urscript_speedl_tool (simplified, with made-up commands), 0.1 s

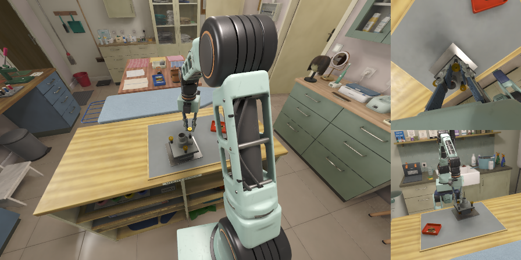R -29 496 537, 0 100 0, 98 0 -21, 24. Base. Camera 649, 0 69 72, 100 0 0

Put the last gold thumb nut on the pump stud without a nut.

speedl(in_tool([-0.007, 0.001, 0.032, 0.00, 0.00, 0.00]), a=5)
rq_move(223)
set_base([0.000, 0.000, 0.00])
